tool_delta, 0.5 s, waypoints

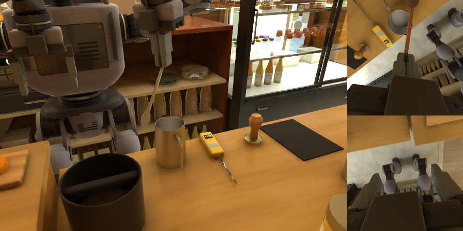R -284 195 544, 0 100 0, -94 0 -35, 94. L -27 151 575, 6 99 11, -87 0 49, 7. Camera 1221, -1 46 89, 100 3 0

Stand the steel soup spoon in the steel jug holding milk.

R500500500 L469455491510477543493
